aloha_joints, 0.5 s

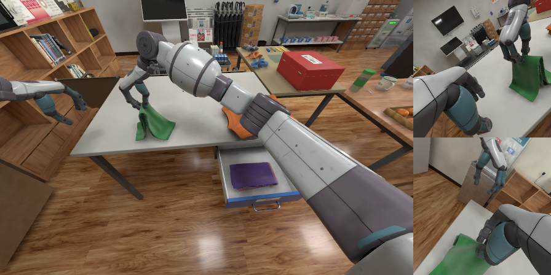R joints 102 4 -60 72 81 -78 -31, 773 237 976, 0 0 -100, 1 100 0, 4, tips 21 43 153, 30 68 154, 6 66 154. L joints 89 85 -55 114 75 -52 20, 692 457 1012, 13 -3 -99, -97 21 -13, 53, tips 21 -21 154, 30 -95 155, 6 -95 154. Torso joints 400. Base. Head -6 49. Camera 226 -8 1348, 66 -6 -75, -10 -100 0
[1.553, 1.484, -0.964, 1.992, 1.314, -0.903, 0.353, 0.45, 0.021, -0.021, 0.154, 0.030, -0.095, 0.155, 0.006, -0.095, 0.154, 1.774, 0.077, -1.046, 1.251, 1.418, -1.355, -0.536, 0.03, 0.021, 0.043, 0.153, 0.030, 0.068, 0.154, 0.006, 0.066, 0.154, 0.400, 0.000, 0.000, 0.000, -0.098, 0.851]

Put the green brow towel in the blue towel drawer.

[1.554, 1.484, -0.964, 1.992, 1.314, -0.903, 0.353, 0.44, 0.021, -0.021, 0.154, 0.030, -0.095, 0.154, 0.006, -0.095, 0.154, 1.832, 0.094, -1.024, 1.293, 1.457, -1.406, -0.485, 0.00, 0.025, 0.069, 0.143, 0.030, 0.052, 0.147, 0.007, 0.058, 0.150, 0.400, 0.000, 0.000, 0.000, -0.099, 0.852]
